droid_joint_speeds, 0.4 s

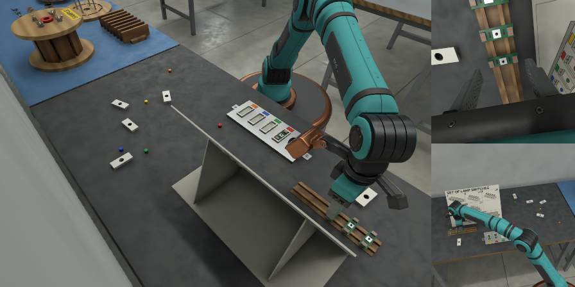R joints -56 33 65 0 82 137, 569 756 59, 0 0 -100, 99 16 0, 62. Base. Camera 987 882 636, -35 -57 -74, -84 54 -1

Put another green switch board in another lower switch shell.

[0.00, 0.00, 0.09, 0.00, -0.09, 0.00, 0.44, 0.000, 0.000, 0.000]
